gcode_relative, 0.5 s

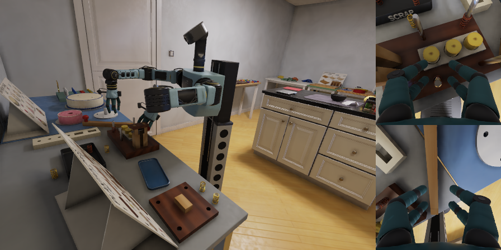R 533 -205 111, 0 0 -100, -26 -97 0, 41, tips 19 -29 131, 19 29 131, -19 29 131, -19 -29 131. L 384 45 76, 57 1 -82, 2 -100 0, 38, tips 19 27 131, 19 -27 131, -19 -27 131, -19 27 131. Base. Camera 425 983 494, -30 -88 -38, -95 29 7

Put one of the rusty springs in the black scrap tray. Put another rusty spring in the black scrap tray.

T1 G91 G1 X0.2 Y0.8 Z-0.4 A0.0 B0.0 C0.0 S41.4
T2 G91 G1 X0.2 Y1.1 Z0.0 A0.0 B0.0 C0.0 S30.0
T2 M100 (thumb) 0.0 -6.0 0.0
T2 M100 (index) 0.0 6.0 0.1
T2 M100 (middle) 0.0 5.7 0.7
T2 M100 (ring) 0.0 -5.8 0.0
